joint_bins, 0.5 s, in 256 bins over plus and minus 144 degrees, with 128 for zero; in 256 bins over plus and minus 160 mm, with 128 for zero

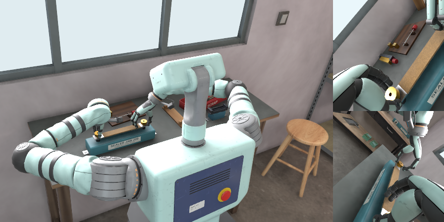R joints 78 58 -68 100 119 -62 -11, 500 -89 938, 0 0 -100, 17 98 0, 39, tips 14 14 105, 18 65 105, 4 66 105. L joints 69 50 -56 114 75 -98 94, 519 104 937, 0 0 -100, -99 17 0, 31, tips 14 -22 104, 18 -66 106, 3 -66 106. Torso joints 228. Base. Camera -500 469 1787, 69 -46 -56, -51 -86 9

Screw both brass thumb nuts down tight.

127 128 129 124 131 126 124 126 128 128 128 128 128 128 128 128 128 128 128 128 128 128 128 128 119 127 135 129 128 128 128 128 128 128 128 128 128 128
